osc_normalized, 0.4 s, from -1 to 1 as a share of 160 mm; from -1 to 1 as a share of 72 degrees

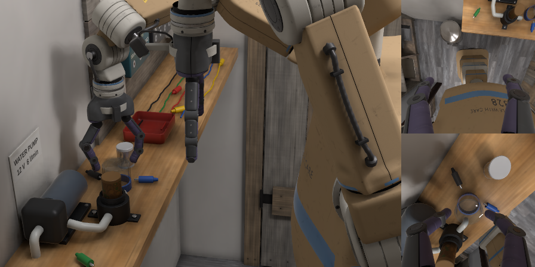R 464 -243 64, 0 0 -100, -87 -49 0, 62, tips 0 -40 146, 0 39 146. L 278 58 285, 0 0 -100, 0 -100 0, 126, tips 0 75 146, 0 -74 147. Base. Camera 210 928 707, 6 -89 -44, -100 -6 -1

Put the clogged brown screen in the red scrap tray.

[-0.016, 0.101, 0.419, -0.005, 0.001, -0.409, -0.04, 0.000, 0.000, 0.000, 0.000, 0.000, 0.000, -0.002, 0.000, 0.001, 0.000, 0.000, 0.000, -1.00, 0.000, 0.000, 0.000, 0.000, 0.000, 0.000, 0.000, 0.000, 0.000]
